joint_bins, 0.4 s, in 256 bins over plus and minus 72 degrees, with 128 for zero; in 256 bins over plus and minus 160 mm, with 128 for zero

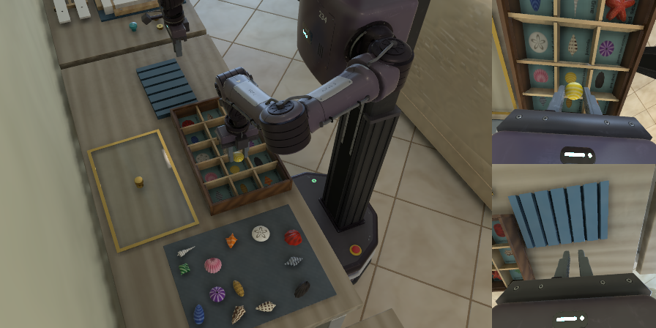R joints 102 79 -115 104 -77 -1 -66, 410 -424 131, 0 0 -100, 0 -100 0, 16. L joints 90 20 -112 109 -69 -7 -92, 369 40 80, 0 0 -100, -100 1 0, 35. Torso joints 794. Base. Camera 687 898 1198, -23 -57 -79, -93 37 0

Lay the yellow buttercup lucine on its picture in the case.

128 128 128 128 128 128 128 37 125 125 126 124 130 126 127 75 128 128 128 128
